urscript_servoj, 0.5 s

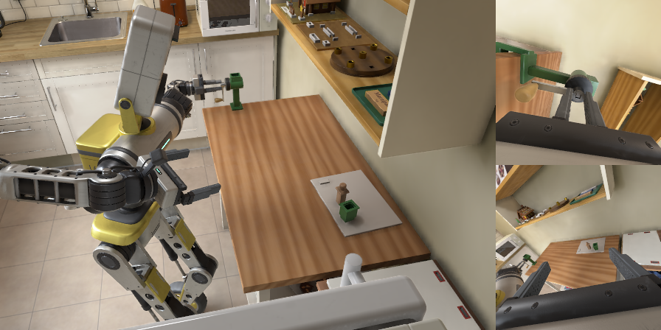R joints 37 139 -21 125 24 51 -66, 323 -225 1292, 50 81 -30, 80 -56 -20, 110. L joints -35 40 117 36 -74 85 -2, -10 786 949, 89 46 0, -2 4 100, 23. Torso joints 411. Base. Camera 633 -863 1854, -23 75 -62, 96 28 -2
servoj([0.6516, 2.4252, -0.3744, 2.1785, 0.4255, 0.8958, -1.1546]) # right
rq_move(0) # right
servoj([-0.6064, 0.7028, 2.0465, 0.6240, -1.2969, 1.4837, -0.0355]) # left
rq_move(203) # left
set_torso([0.411])
set_base([0.000, 0.000, 0.0000])

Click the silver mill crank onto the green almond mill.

servoj([0.6527, 2.4248, -0.3754, 2.1789, 0.4252, 0.8956, -1.1551]) # right
servoj([-0.6106, 0.6968, 2.0531, 0.6234, -1.2877, 1.4952, -0.0404]) # left
rq_move(227) # left
set_base([0.000, 0.000, 0.0022])
